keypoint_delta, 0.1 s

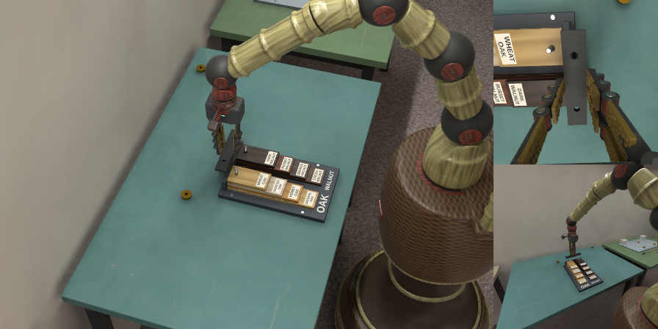R -63 1380 1258, 3 100 4, -96 1 29, 31. Base. Camera 1487, -1 76 65, 100 1 0

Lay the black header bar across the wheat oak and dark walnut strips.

R504497486472500507531499489 B500500500
